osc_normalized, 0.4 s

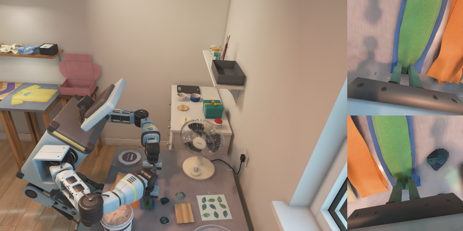R 526 -246 21, 0 6 -100, 100 0 0, 17. L 529 -47 20, 0 -6 -100, -100 1 0, 19. Base. Camera 631 -1145 1129, 0 86 -52, 100 3 6

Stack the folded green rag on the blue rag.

[0.002, 0.001, -0.002, 0.000, 0.000, 0.000, 0.72, 0.002, -0.001, 0.001, -0.010, -0.004, 0.000, 0.75, 0.000, 0.000, 0.000]
